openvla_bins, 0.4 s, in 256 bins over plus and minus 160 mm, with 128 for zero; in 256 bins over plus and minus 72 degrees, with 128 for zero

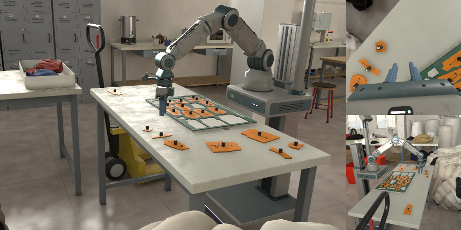R -44 -14 1521, -5 95 31, 19 -30 93, 32. Base. Camera 1329, 4 -95 -30

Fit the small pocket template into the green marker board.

88 149 94 127 138 129 73 128 128 128
